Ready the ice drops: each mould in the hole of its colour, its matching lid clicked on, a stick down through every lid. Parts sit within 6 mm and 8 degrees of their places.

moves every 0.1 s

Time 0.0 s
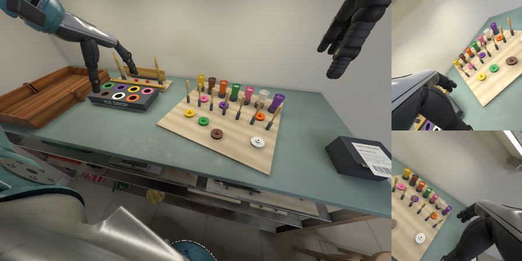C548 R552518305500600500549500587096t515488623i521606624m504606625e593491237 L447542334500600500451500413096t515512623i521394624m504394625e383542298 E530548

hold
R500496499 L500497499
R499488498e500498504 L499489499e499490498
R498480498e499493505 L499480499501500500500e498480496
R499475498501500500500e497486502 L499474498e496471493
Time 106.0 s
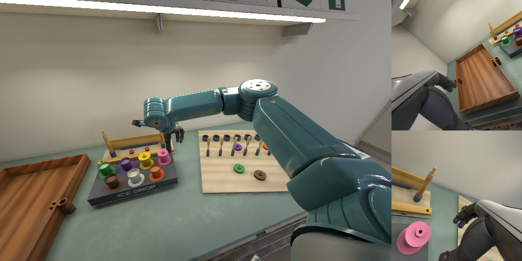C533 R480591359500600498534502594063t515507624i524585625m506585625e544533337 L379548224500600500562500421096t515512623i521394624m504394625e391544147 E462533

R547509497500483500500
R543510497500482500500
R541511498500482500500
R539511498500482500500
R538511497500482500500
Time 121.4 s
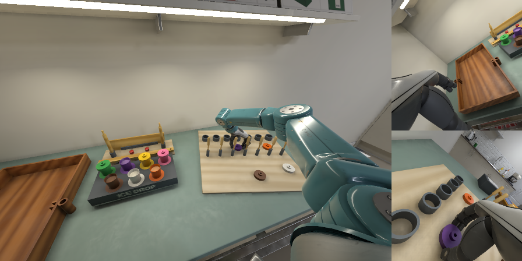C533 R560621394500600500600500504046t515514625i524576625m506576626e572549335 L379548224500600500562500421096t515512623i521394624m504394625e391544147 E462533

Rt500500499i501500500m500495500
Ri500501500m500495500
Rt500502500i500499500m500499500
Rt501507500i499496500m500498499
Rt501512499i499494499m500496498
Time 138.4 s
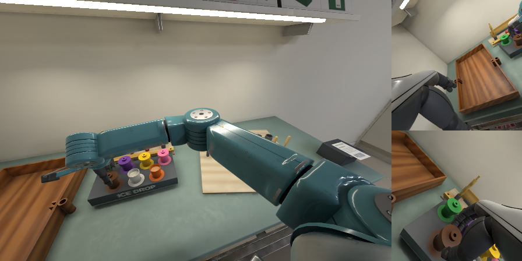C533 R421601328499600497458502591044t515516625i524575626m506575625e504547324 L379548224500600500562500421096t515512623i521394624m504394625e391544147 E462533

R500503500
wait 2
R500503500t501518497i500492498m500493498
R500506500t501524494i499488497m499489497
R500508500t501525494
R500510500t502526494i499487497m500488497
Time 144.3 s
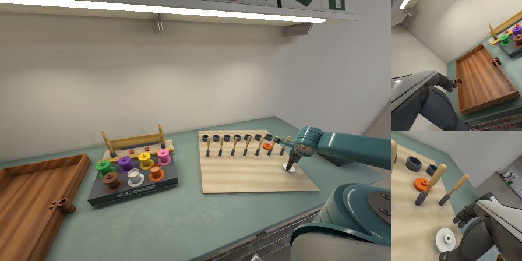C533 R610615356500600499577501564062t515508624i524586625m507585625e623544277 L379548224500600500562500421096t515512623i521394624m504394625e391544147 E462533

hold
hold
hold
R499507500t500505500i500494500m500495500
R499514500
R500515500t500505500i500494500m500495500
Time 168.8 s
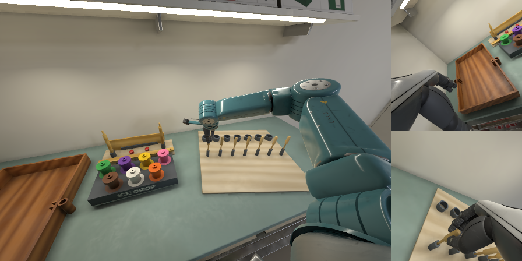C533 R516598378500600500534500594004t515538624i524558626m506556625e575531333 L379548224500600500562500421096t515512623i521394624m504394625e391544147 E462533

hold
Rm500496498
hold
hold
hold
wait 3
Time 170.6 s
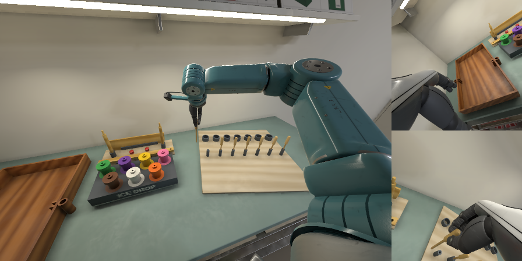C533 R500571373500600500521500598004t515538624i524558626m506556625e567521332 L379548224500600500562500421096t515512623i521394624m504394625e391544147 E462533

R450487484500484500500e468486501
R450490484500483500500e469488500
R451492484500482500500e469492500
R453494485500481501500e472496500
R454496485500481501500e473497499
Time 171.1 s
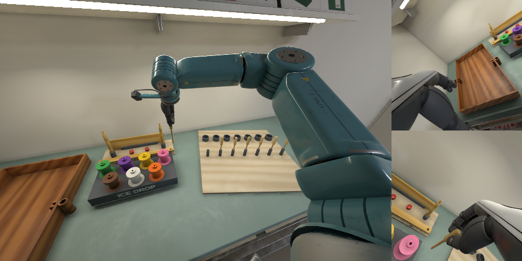C533 R472565364500600500486500599004t515538624i524558626m506556625e550515332 L379548224500600500562500421096t515512623i521394624m504394625e391544147 E462533

R454496486500482501500
R454497486500482500500
R454498485500482500500
R454498485500482501500
R453499485500482501500
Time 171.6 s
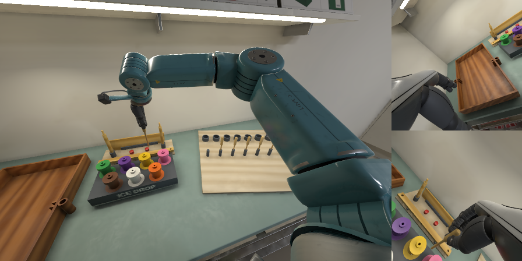C533 R447564356501600500454500589004t515538624i524558626m506556625e534516331 L379548224500600500562500421096t515512623i521394624m504394625e391544147 E462533

R451499484500482501500
R449499483500483500500
R448500483500484501500
R449501484500486501500
R450502485501488501500
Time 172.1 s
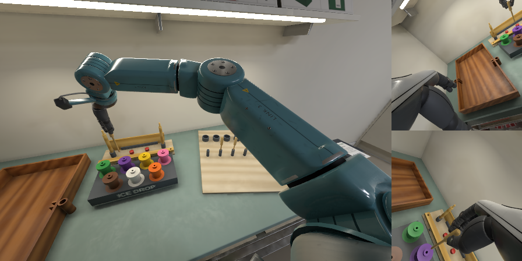C533 R420564347501600499431501572004t515538624i524558626m506556625e512520324 L379548224500600500562500421096t515512623i521394624m504394625e391544147 E462533

R453504485501491501500
R463507488
R474508492
R487506496
hold
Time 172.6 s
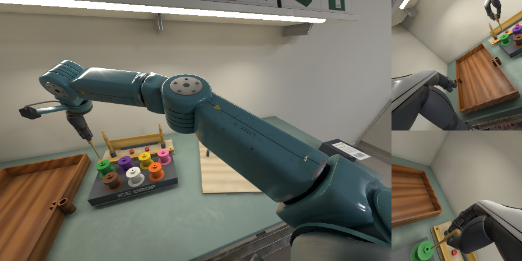C533 R406567342500600500427500568004t515538624i524558626m506556625e495526313 L379548224500600500562500421096t515512623i521394624m504394625e391544147 E462533

hold
R500500501
hold
hold
R501507499501499503500
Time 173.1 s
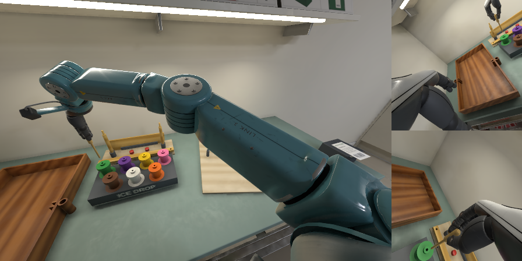C533 R405567342500600500427500568004t515538624i524558626m506556625e495526313 L379548224500600500562500421096t515512623i521394624m504394625e391544147 E462533

R503514498502499505500
R503516499501500504500
R501514499
R500514499
R500513500
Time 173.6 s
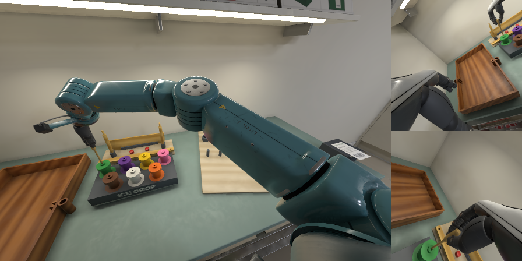C533 R406575342495600502426495567004t515538624i524558626m506556625e500528318 L379548224500600500562500421096t515512623i521394624m504394625e391544147 E462533

R500509500
hold
hold
hold
R500509500
R500519500
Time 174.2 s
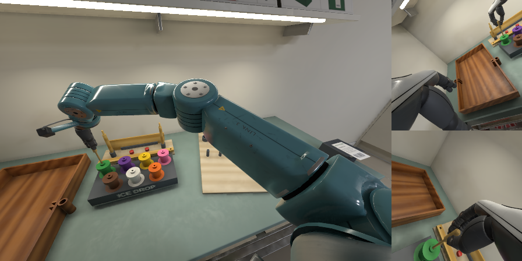C533 R406578342495600502426495567004t515538624i524558626m506556625e500530318 L379548224500600500562500421096t515512623i521394624m504394625e391544147 E462533

R500526501
R500527501
R501525500
R501521500
R500514500
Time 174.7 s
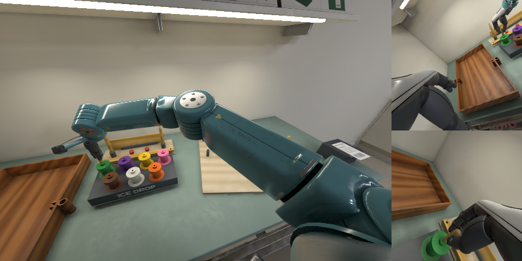C533 R406590342495600502426495567004t515538624i524558626m506556625e500536320 L379548224500600500562500421096t515512623i521394624m504394625e391544147 E462533

R500508500
R500503500
R500501500
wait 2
R500500500t501505499i499497499m500498499
R500499500t500500501i500499500m500500501
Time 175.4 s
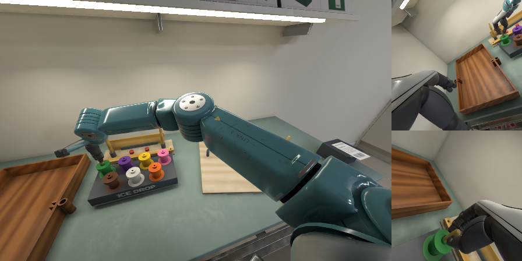C533 R406593342495600502426495567005t515537624i524558626m506556625e500537320 L379548224500600500562500421096t515512623i521394624m504394625e391544147 E462533

Rt500499500i500501500m500501500
R500499500t500499500i500502500m500502500
Rt500498499i500502499m500503499
Rt500497500i500503500m500503500
Rt500492500i500508500m500509500
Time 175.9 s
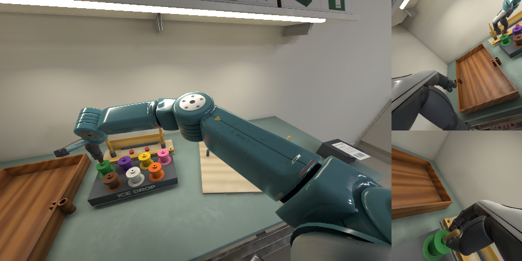C533 R406592342495600502426495567012t515534624i524562625m506560625e500537320 L379548224500600500562500421096t515512623i521394624m504394625e391544147 E462533

Rt500490500i500509500m500511500
hold
Rt500495500
hold
R500493500
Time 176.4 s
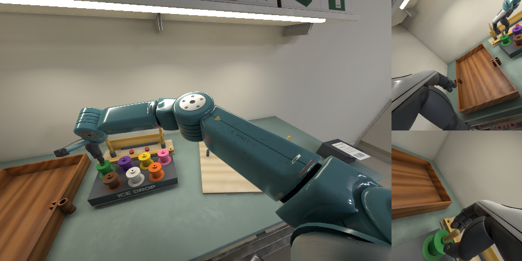C533 R406592342495600502426495567030t515524625i524570625m506570625e500537320 L379548224500600500562500421096t515512623i521394624m504394625e391544147 E462533

R500480500
R503468501
R508462502
R519466505500501500500
R533475509500502500500
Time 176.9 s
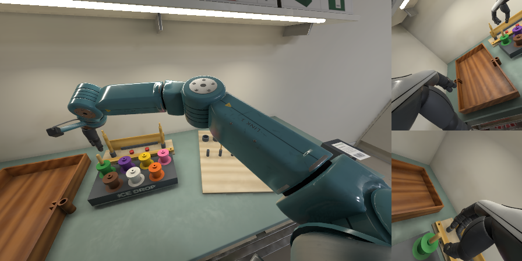C533 R412576343494600502427494568031t515524625i524570625m506570625e504528322 L379548224500600500562500421096t515512623i521394624m504394625e391544147 E462533

R544487513500503500500
R550497515499504499500
R551503515499504499500
R552505515499504499500
R553505515499505498500
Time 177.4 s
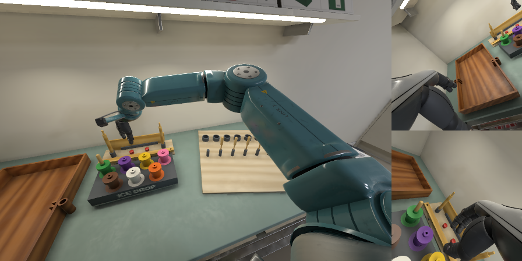C533 R438575351495600502432495573031t515524625i524570625m506570625e529524332 L379548224500600500562500421096t515512623i521394624m504394625e391544147 E462533

R552505515499506498500
R551505515499506499500
R552505515499506499500
R552506515499506498500
R551505515499506498500e544502497
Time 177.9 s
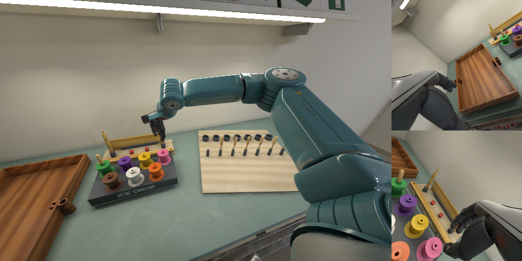C533 R466578359497600501441497580031t515524625i524570625m506570625e553526336 L379548224500600500562500421096t515512623i521394624m504394625e391544147 E462533

R551505515499506499500
R552505515499506499500
R552505515499506498500
R551504515499506498500
R551504515500505499500
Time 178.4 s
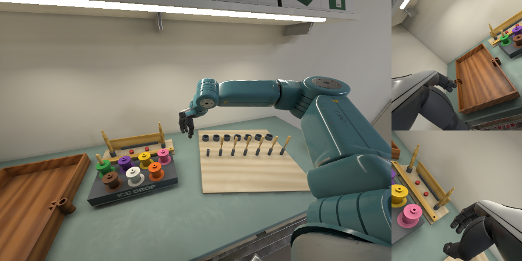C533 R494579367499600500450499586031t515524625i524570625m506570625e577530332 L379548224500600500562500421096t515512623i521394624m504394625e391543147 E462533

R552505515500505499500
R552505515500505499500
R551504515499504499500
R550505515499504499500
R550508515500503499500
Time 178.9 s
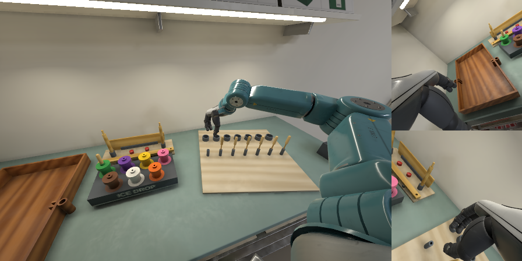C533 R521582375499600500456500590031t515524625i524570625m506570625e596539322 L379548224500600500562500421096t515512623i521394624m504394625e391543147 E462533

R543512513500502499500
R531516509
R517515505
R507508502
hold
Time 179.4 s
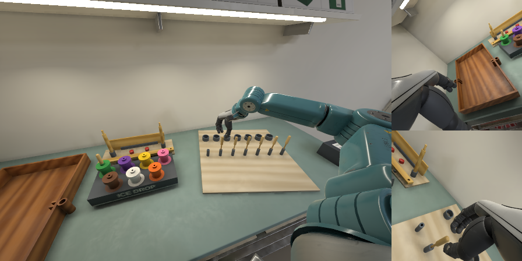C533 R533588378500600500457500590031t515524625i524570625m506570625e604544315 L379548224500600500562500421096t515512623i521394624m504394625e391543147 E462533

hold
hold
R499507500t500507500i500495500m500496500
R499514501
R500517501t500506500i500495500m500496500
R500516500t500505500i500495500m500496500
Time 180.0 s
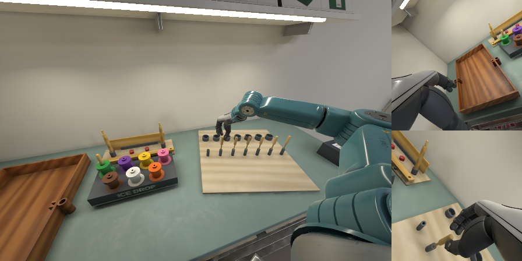C533 R532592379500600500457500590021t515530625i524566625m506566625e603545316 L379548224500600500562500421096t515512623i521394624m504394625e391543147 E462533

R500513500t500505500i500495500m500496500
R500511499t500505500i500495500m500496500
Rt500505500i500495500m500496500
R500502500t500505500i500495500m500496500
Rt500505500i500494500m500496501
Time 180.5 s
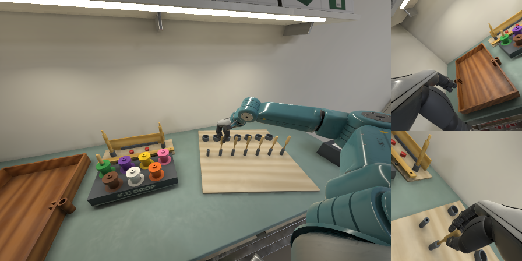C533 R532597378500600500457500591007t515537625i524559626m506560625e603545315 L379548224500600500562500421096t515512623i521394624m504394625e391543147 E462533

Rt500500499i500500499m500496500
Rt500504499i499498499m500500499
Rt501509497i499496498m500499498
Rt501511497i499495499m500498499
Rt501509498m500497499
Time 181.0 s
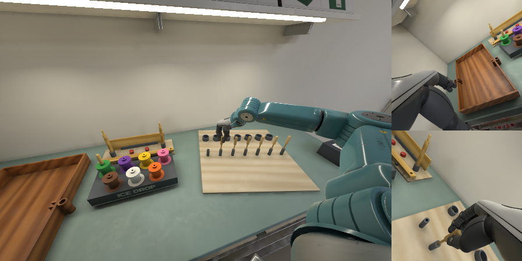C533 R532597379500600500457500591005t515539624i524557626m506559625e603545316 L379548224500600500562500421096t515512623i521394624m504394625e391543147 E462533

Rt501507498
Rm500496498
Rt502507497
hold
Rm500497499
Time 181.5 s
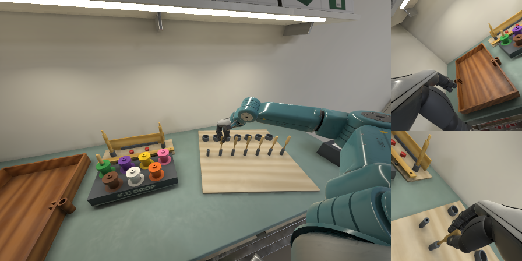C533 R532597379500600500457500591004t516538624i524557626m506559625e603545316 L379548224500600500562500421096t515512623i521394624m504394625e391543147 E462533

hold
hold
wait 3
R500489500
R500478500
R500473500
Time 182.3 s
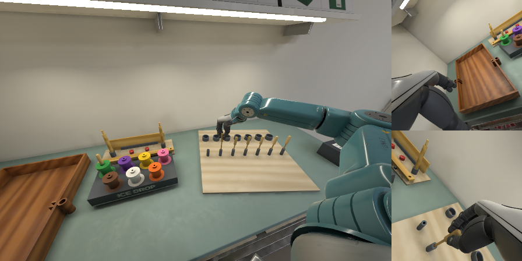C533 R532593379500600500457500590004t516538624i524557626m506559625e604545315 L379548224500600500562500421096t515512623i521394624m504394625e391543147 E462533

R499472499
R493467497
R485463493e491487509
R472465487e485482513
R462470483
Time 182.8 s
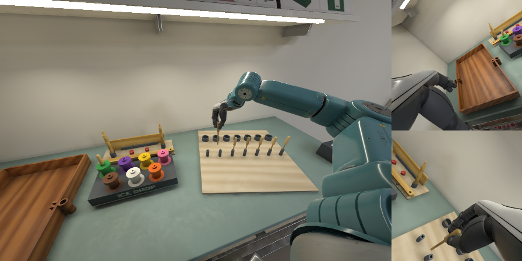C533 R523575375500600500457500591004t516538624i524557626m506559625e599541319 L379549224500600500562500421096t515512623i521394624m504394625e391545148 E462533

R456477480e474477518 Le499501500
R453483479e471475517
R452486478
R451490477
R451492477
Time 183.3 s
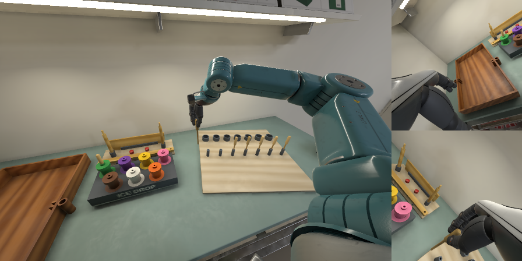C533 R499566363500600500458500591004t516538624i524557626m506559625e583528328 L379548224500600500562500421096t515512623i521394624m504394625e391544147 E462533

R451494477
R450495477
R450496477e453481507
R450497477e452481503
R451498477
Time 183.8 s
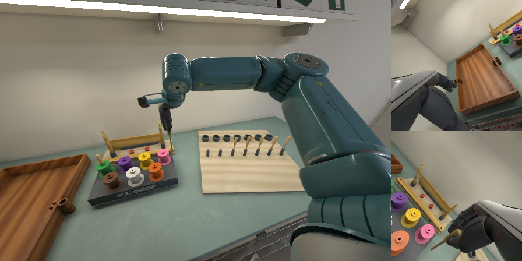C533 R472564351501600500458500591004t516538624i524557626m506559625e559518333 L379548224500600500562500421096t515512623i521394624m504394625e391544147 E462533

R451499477
R450498478
R450499477
R451499477
R451500477
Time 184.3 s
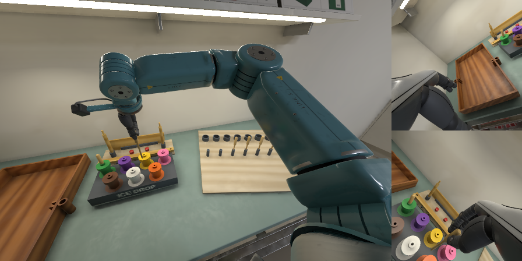C533 R446563338501600500458501591004t516538624i524557626m506559625e531514329 L379548224500600500562500421096t515512623i521394624m504394625e391544147 E462533

R451501477500500501500
R451503477
R454504479
R464506483
R476508489
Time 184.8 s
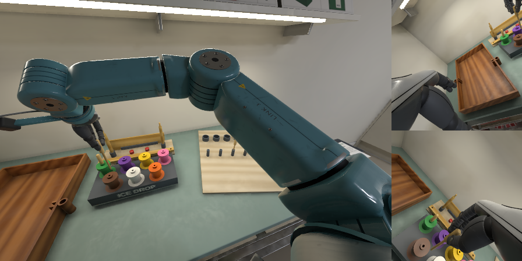C533 R423566328501600499458501591004t516538624i524557626m506559625e508516319 L379548224500600500562500421096t515512623i521394624m504394625e391544147 E462533

R488506495
hold
hold
R500500500
R500501500501500501500
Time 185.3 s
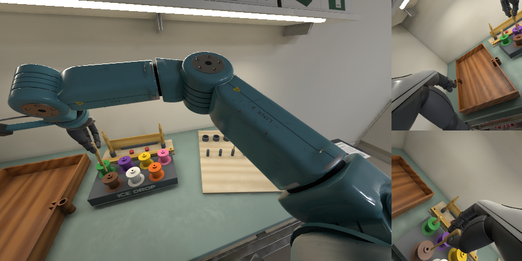C533 R421567327500600500458500591004t516538624i524557626m506559625e505517317 L379548224500600500562500421096t515512623i521394624m504394625e391544147 E462533

R501507499504500503500e504496501
R502513497507500505500e504499503
R502515497505500504500e502502503
R500515499
R500514500
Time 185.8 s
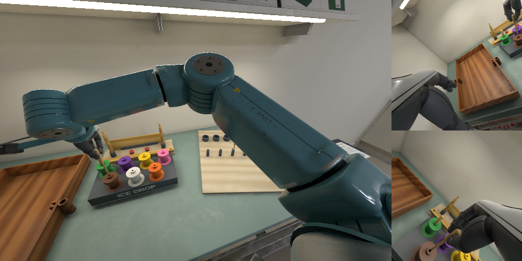C533 R421573326494600507458492590004t516538624i524557626m506559625e506518319 L379548224500600500562500421096t515512623i521394624m504394625e391544147 E462533

R500513499
R500508500
hold
hold
hold
R500510500
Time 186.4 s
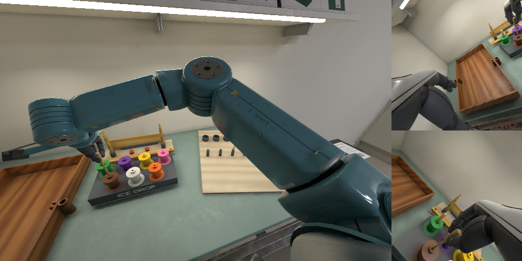C533 R421576326495600506458492590004t516538624i524557626m506559625e505519319 L379548224500600500562500421096t515512623i521394624m504394625e391544147 E462533

R500520500
R500526500
R500527500
R500525499
R500520500
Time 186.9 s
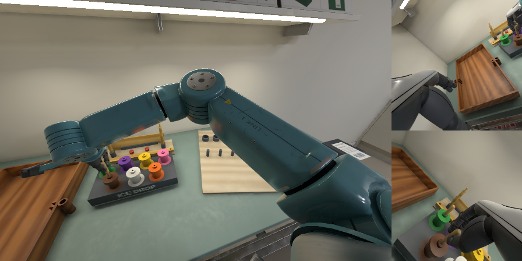C533 R421589326495600506458492590004t516538624i524557626m506559625e504526320 L379548224500600500562500421096t515512623i521394624m504394625e391544147 E462533

R501514500
R500508500
hold
R500501500
hold
hold
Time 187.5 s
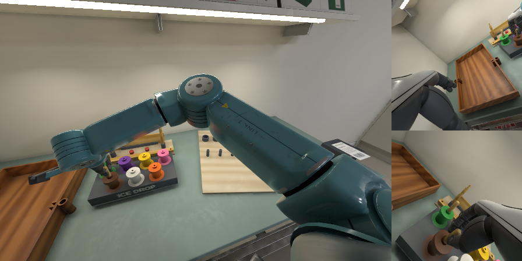C533 R421593326494600507458492590004t516539624i524557626m506559625e503528320 L379548224500600500562500421096t515512623i521394624m504394625e391544147 E462533

R500500500t501504499i499498499m500499499
R500499500t500499500i500499500m500499500
Ri500501500m500501500
Rt500499500i500502500m500502500
Rt500498500i500503500m500503500
Rt500497500i500503500m500503500
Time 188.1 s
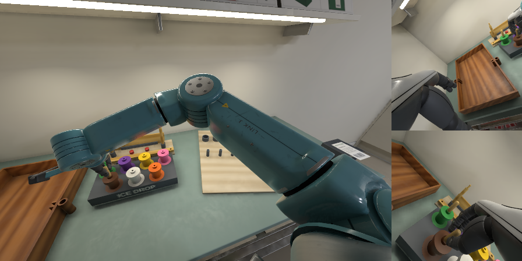C533 R421592326495600506458492590010t515536624i525560626m506561625e503527320 L379548224500600500562500421096t515512623i521394624m504394625e391544147 E462533

Rt500491500i500508500m500508500
Rt500489500i499510499m500509500
Rm500506500
Rt500495500i500503500
hold
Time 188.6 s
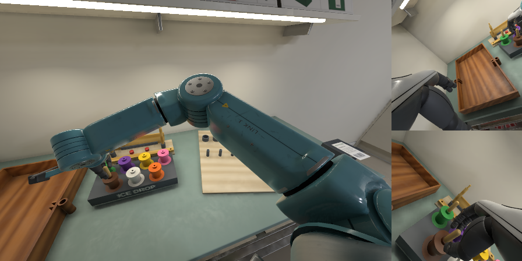C533 R421592326495600506458492590030t515525624i524570625m506570625e503527320 L379548224500600500562500421096t515512623i521394624m504394625e391544147 E462533

R500491500
R500477500
R504466502
R510461504
R522466509
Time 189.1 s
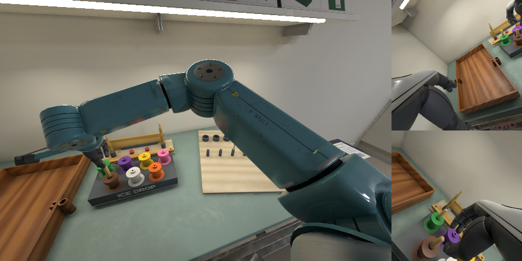C533 R423580327494600507458492590030t515524624i524570626m506570625e507521321 L379548224500600500562500421096t515512623i521394624m504394625e391544147 E462533

R536477515
R546490520499501499500
R550499521499502499500
R552504521499502499500
R552505521499502499500
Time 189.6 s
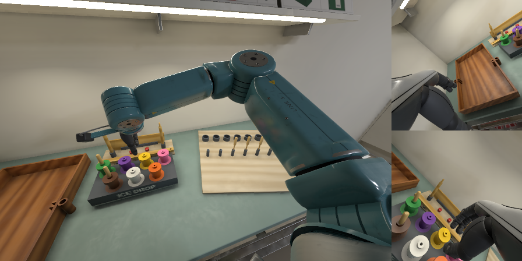C533 R450575338495600506460493591030t515524624i524570626m506570625e530517330 L379548224500600500562500421096t515512623i521394624m504394625e391544147 E462533

R552505522499502499500e552501510
R551504522499502498500
R551504521499502498500
R552505521498502499500
R552505522498502499500
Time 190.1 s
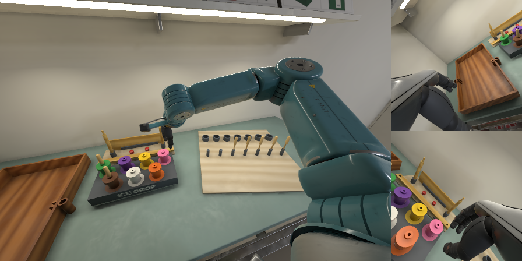C533 R477577349496600504463495593030t515524624i524570626m506570625e558520334 L379548224500600500562500421096t515512623i521394624m504394625e391544147 E462533

R552504522499502499500
R551505521499502498500
R551505521499502498500e547516486
R551505522499502499500
R552504522499502499500
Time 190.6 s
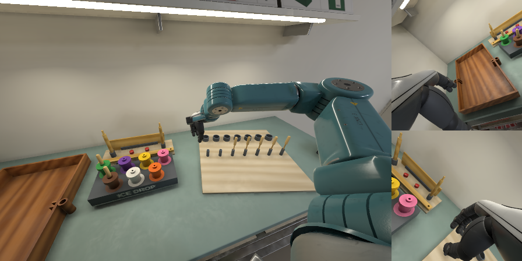C533 R505580361498600502466497594030t515524624i524570626m506570625e585530328 L379548224500600500562500421096t515512623i521394624m504394625e391544147 E462533

R552505521499502499500
R551505521499502499500
R551504522499502499500
R552504522499502499500
R552506521
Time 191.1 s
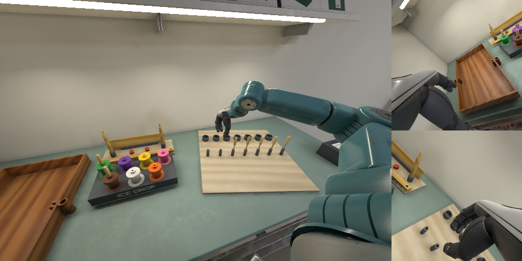C533 R532582372499600500469500595030t515524624i524570626m506570625e603543316 L379548224500600500562500421096t515512623i521394624m504394625e391544147 E462533

R550508520500501499500
R542512517500501499500
R530516513e507514488
R517514508
R507507503
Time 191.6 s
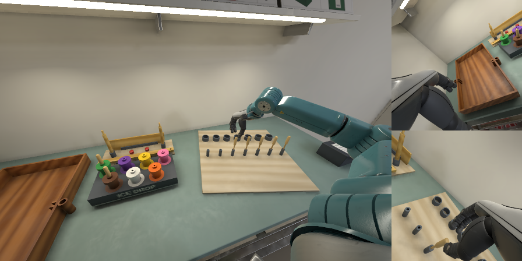C533 R549588379499600500470500595030t515524624i524570626m506570625e610552308 L379548224500600500562500421096t515512623i521394624m504394625e391544147 E462533

hold
hold
R499501500t500501500i500498500
R500507499t500506500i500494500m500495500
R500513499i500494500
R500516499t500505500i500494500m500495500
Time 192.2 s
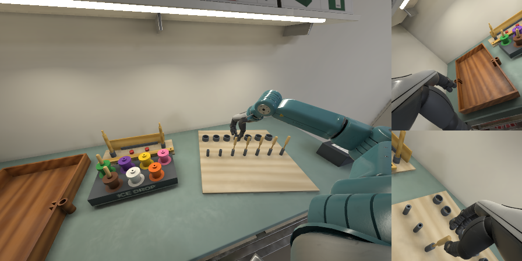C533 R549591379500600500470500595022t515528624i524565626m506566625e610552307 L379548224500600500562500421096t515512623i521394624m504394625e391544147 E462533

R500516500t500504500i500494500m500495500
R500514500t500504500i500494500m500495500
R500511500t500504500i500493500m500495500
Rt500504500i499493500m500495500
R500502500t500504500i499493499m500495500
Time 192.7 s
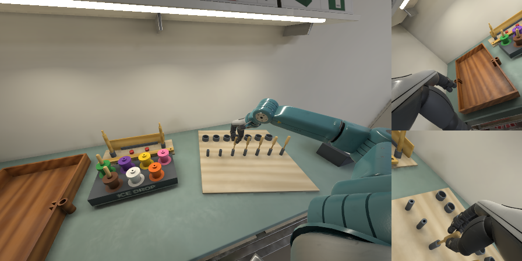C533 R549598379500600500470500595008t516534625i524555626m506559625e611552306 L379548224500600500562500421096t515512623i521394624m504394625e391544147 E462533

Rm500495500
Rt500503499i500497499m500499499
Rt500508497i499497499m500498498
Rt501512496i499496498m500497497
Ri499495498m500495498
